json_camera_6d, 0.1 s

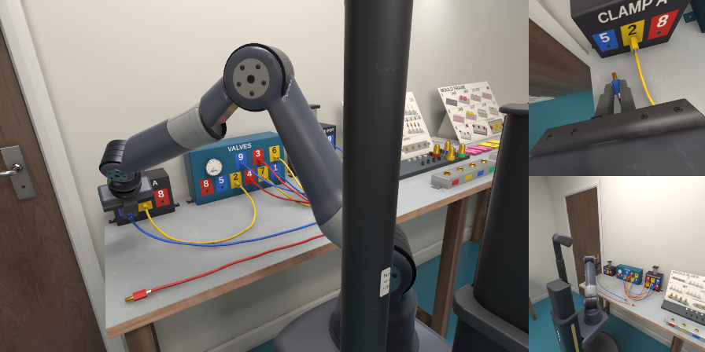R -353 95 780, -28 56 78, 85 -23 47, 13. Base. Camera 398, -7 -94 -33
{"arm": {"position": [-0.353, 0.095, 0.780], "rotation": [-0.444, -0.793, 0.416, 0.851, -0.228, 0.474], "gripper": 0.013}, "base": [0.000, 0.000, 0.000]}

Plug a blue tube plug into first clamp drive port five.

{"arm": {"position": [-0.378, 0.100, 0.808], "rotation": [-0.410, -0.802, 0.435, 0.877, -0.215, 0.430], "gripper": 0.000}, "base": [0.000, 0.000, 0.000]}
